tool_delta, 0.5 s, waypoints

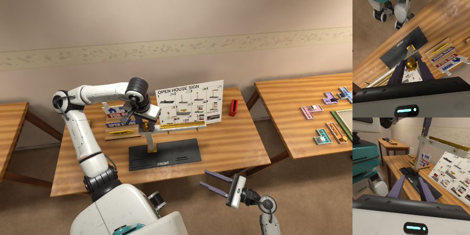R 150 797 138, -85 31 43, 45 -1 89, 46. L -118 662 333, -2 100 1, -94 -2 34, 45. Base. Camera 1008, 2 87 50, 100 -2 0

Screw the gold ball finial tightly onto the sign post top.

R500500500500500500500 L500500500499500366500 B500500500
